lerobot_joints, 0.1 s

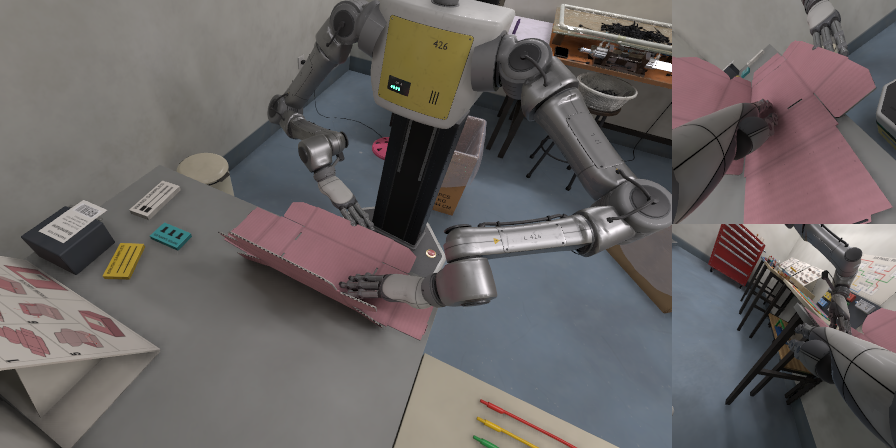R joints 8 36 -52 134 31 -55 -3, 389 -21 738, 10 24 -97, 34 90 25, 40, tips 30 105 101, 29 155 104, 5 166 110, -19 155 106. L joints 45 61 -58 106 94 -49 -39, 585 215 779, 3 -4 -100, -17 99 -5, 39, tips 31 -108 97, 29 -156 103, 5 -170 105, -19 -157 104. Torso joints 673. Base. Camera 1006 287 1484, -59 -33 -74, -54 84 6
{"right_j1.pos": 8.4, "right_j2.pos": 35.8, "right_j3.pos": -51.9, "right_j4.pos": 133.6, "right_j5.pos": 31.1, "right_j6.pos": -54.7, "right_j7.pos": -2.7, "right_grip.pos": 38, "right_thumb_x.pos": 30.4, "right_thumb_y.pos": 104.5, "right_thumb_z.pos": 101.3, "right_index_x.pos": 28.7, "right_index_y.pos": 154.9, "right_index_z.pos": 104.3, "right_middle_x.pos": 4.6, "right_middle_y.pos": 165.9, "right_middle_z.pos": 109.8, "right_ring_x.pos": -18.7, "right_ring_y.pos": 155.4, "right_ring_z.pos": 106.4, "left_j1.pos": 45.4, "left_j2.pos": 61.2, "left_j3.pos": -57.8, "left_j4.pos": 106.4, "left_j5.pos": 93.8, "left_j6.pos": -48.8, "left_j7.pos": -39.2, "left_grip.pos": 38, "left_thumb_x.pos": 31.3, "left_thumb_y.pos": -107.6, "left_thumb_z.pos": 96.8, "left_index_x.pos": 28.8, "left_index_y.pos": -156.1, "left_index_z.pos": 103.0, "left_middle_x.pos": 4.7, "left_middle_y.pos": -169.9, "left_middle_z.pos": 105.1, "left_ring_x.pos": -19.3, "left_ring_y.pos": -157.5, "left_ring_z.pos": 104.4, "t1.pos": 672.8, "forward.pos": 0.0, "left.pos": 0.0, "turn_left.pos": 0.0}

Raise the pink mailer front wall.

{"right_j1.pos": 11.9, "right_j2.pos": 36.6, "right_j3.pos": -50.7, "right_j4.pos": 137.3, "right_j5.pos": 33.4, "right_j6.pos": -59.5, "right_j7.pos": 0.7, "right_grip.pos": 38, "right_thumb_x.pos": 29.8, "right_thumb_y.pos": 104.2, "right_thumb_z.pos": 101.6, "right_index_x.pos": 28.7, "right_index_y.pos": 154.3, "right_index_z.pos": 104.6, "right_middle_x.pos": 4.5, "right_middle_y.pos": 165.9, "right_middle_z.pos": 110.4, "right_ring_x.pos": -19.0, "right_ring_y.pos": 157.0, "right_ring_z.pos": 104.7, "left_j1.pos": 47.2, "left_j2.pos": 59.8, "left_j3.pos": -60.7, "left_j4.pos": 105.6, "left_j5.pos": 90.0, "left_j6.pos": -51.5, "left_j7.pos": -35.5, "left_grip.pos": 38, "left_thumb_x.pos": 29.4, "left_thumb_y.pos": -98.9, "left_thumb_z.pos": 107.4, "left_index_x.pos": 28.8, "left_index_y.pos": -150.5, "left_index_z.pos": 109.6, "left_middle_x.pos": 3.7, "left_middle_y.pos": -158.9, "left_middle_z.pos": 117.1, "left_ring_x.pos": -19.2, "left_ring_y.pos": -152.8, "left_ring_z.pos": 108.9, "t1.pos": 672.1, "forward.pos": 0.1, "left.pos": 0.1, "turn_left.pos": 0.0}
